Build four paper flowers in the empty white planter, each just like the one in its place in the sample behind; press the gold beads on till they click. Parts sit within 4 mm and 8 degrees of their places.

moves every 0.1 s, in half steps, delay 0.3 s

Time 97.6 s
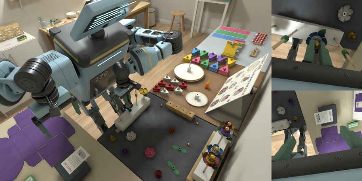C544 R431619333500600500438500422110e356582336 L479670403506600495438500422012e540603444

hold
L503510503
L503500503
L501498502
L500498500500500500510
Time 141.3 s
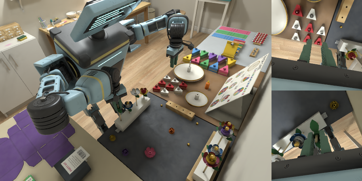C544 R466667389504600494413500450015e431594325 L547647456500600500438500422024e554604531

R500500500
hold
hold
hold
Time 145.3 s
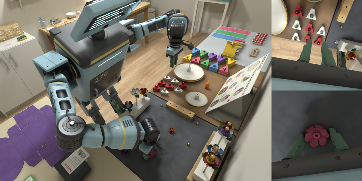C544 R506706347500600500441500419058e438622325 L547647456500600500438500422024e554605531

R500500500500500500497
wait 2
R498484501
R497466505
R485444520500498500500
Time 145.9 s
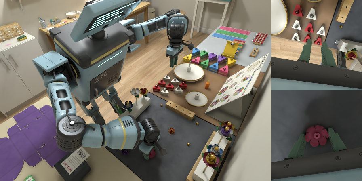C544 R506706347500600500441500419055e438622325 L547647456500600500438500422024e554605531

R467428539500496500500e477454488
R456422551500496500500e472448487
R448426557501496502500e475454492
R448428560501496502500
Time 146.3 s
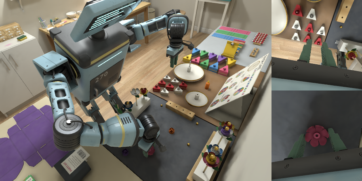C544 R505699349500600500442500418055e436618324 L547647456500600500438500422024e554605531

R446430561501496502500
R446430564500496500500
R446430564500496500500
R446428564501496502500e492456506
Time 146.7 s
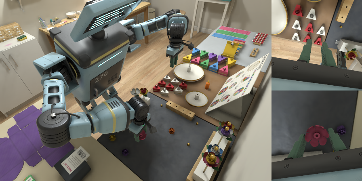C544 R494682360500600500445500417055e430607322 L547647456500600500438500422024e554605531

R448430560501496502500e493452508
R454438555501496502500e499460508
R461450547501496502500e500466510 Le500496500
R472464533
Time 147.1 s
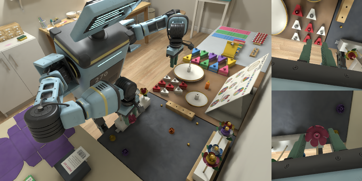C544 R482666374501600500447500415055e427599322 L547647456500600500438500422024e554605531

R482480519501498502500
R492490509
R500498503
hold
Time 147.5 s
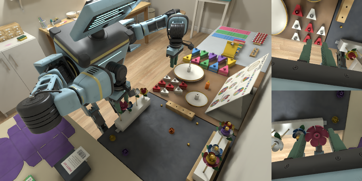C544 R474655384501600500449500414055e426591324 L547647456500600500438500422024e554604531

hold
R486504508
R474506519
R472508520
